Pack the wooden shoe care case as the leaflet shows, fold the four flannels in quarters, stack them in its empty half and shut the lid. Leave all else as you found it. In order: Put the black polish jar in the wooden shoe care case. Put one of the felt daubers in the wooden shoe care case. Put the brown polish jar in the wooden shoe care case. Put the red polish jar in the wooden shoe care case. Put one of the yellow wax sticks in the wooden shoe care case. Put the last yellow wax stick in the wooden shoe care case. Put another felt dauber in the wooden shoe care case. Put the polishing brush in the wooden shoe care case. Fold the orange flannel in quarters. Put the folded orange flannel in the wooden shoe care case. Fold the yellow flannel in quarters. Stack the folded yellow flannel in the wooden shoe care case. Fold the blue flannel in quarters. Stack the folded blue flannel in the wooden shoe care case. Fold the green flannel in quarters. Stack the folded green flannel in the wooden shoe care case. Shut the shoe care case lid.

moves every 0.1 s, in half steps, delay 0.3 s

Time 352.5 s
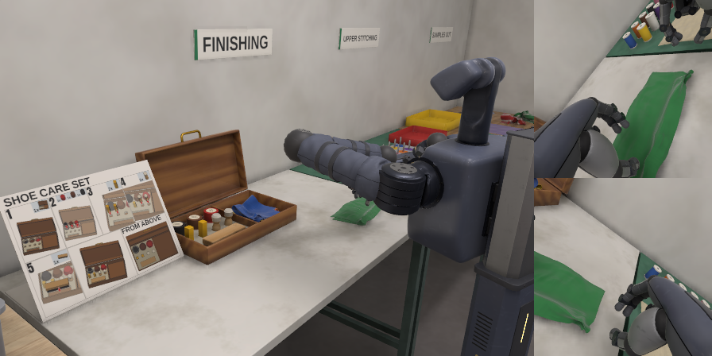C518 R624642681482598505424483562024t515527624i524567625m506567625r490540566l478539559e728595638 L588643638497600508533508406044t515483624i524424626m506423626r490460566l479461560e526582575

R521486522497506497500 L502498524497534500500e491500492
R521486519497508497500 L505500527497534500500e494502495
R521484519497510497500 L507502528499534499500
R522486520497510497500 L508502527499534499500
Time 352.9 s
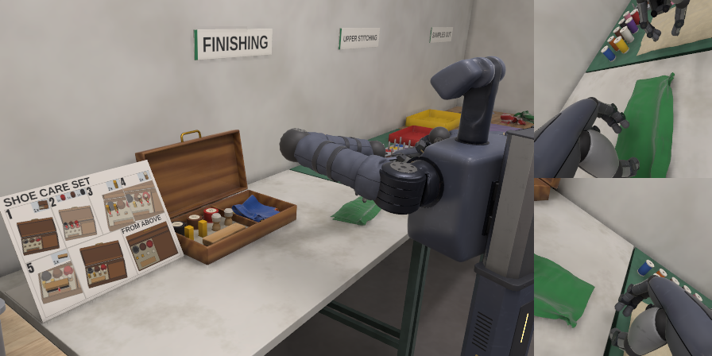C518 R629639686484599504426485565024t515527624i524567625m506567625r490540566l478539559e729593638 L588643642499600504509504401044t515483624i524424626m506423626r490460566l479461560e523581572

R522484520499510499500 L508502527499534501500e506498505
R522484517499510499500 L508502527499534501500e509498508
R522484517499510499500 L508502527497534500500e509500508
R522486517497508497500 L508500527499534499500
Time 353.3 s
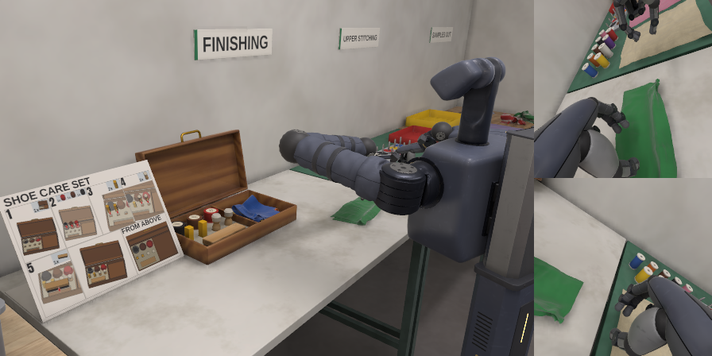C518 R633636690486599502430488570024t515527624i524567625m506567625r490540566l478539559e730592637 L589643648501600502484502401044t515483624i524424626m506423626r490460566l479461560e523581572

R521488516497508497500 L507500525500532500500
R516488515499508499500 L507500522500528500500
R513490512499506499500 L504502517500520500500
R510492507499504499500 L503500511500514500500
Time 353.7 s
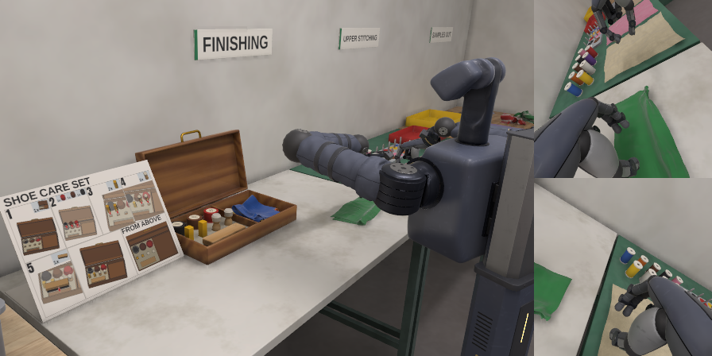C518 R638633694487599502435490575024t515527624i524567625m506567625r490540566l478539559e731592636 L591643654501600501460501408044t515483624i524424626m506423626r490460566l479461560e525582574

L502500504500508500500
L501500501
R500500500
hold
